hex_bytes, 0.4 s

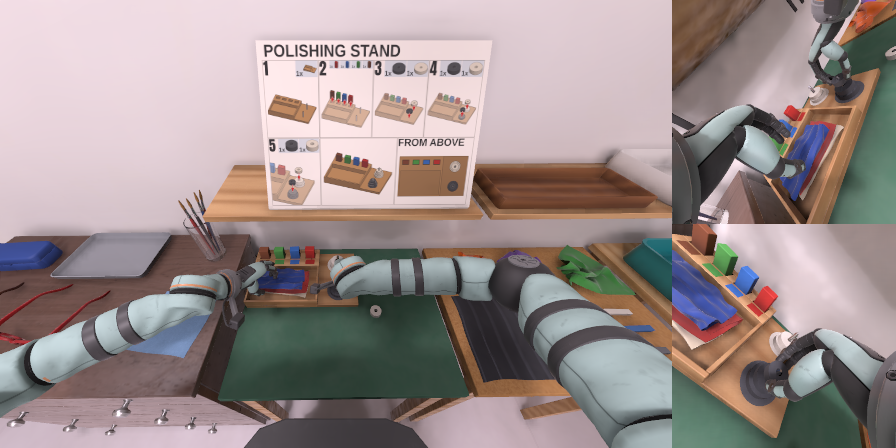R 7 577 355, -8 100 0, 0 -1 100, 25, tips 13 20 104, 18 58 105, 3 58 105. L -180 524 317, 13 97 22, -47 26 -84, 36, tips 13 -15 105, 18 -63 105, 3 -64 105. Base. Head 0 37. Camera 642, 0 69 72, 100 0 0

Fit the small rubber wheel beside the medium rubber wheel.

7F57FE875800800800E068008008008008008008008008008008008008008008008D3800800800800800800800800800800800800800800
